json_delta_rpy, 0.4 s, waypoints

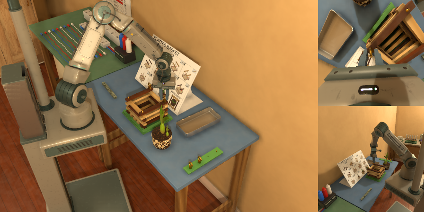R 510 17 149, 0 -1 -100, -88 48 0, 20. Base. Camera 54 -1263 1298, 24 71 -66, 94 -33 -2

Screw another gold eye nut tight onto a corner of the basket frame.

{"arm": {"position": {"x": 0.1, "y": 0.1, "z": 4.9}, "rotation": {"roll": -0.1, "pitch": -0.1, "yaw": -0.2}, "grip": 0.23}}
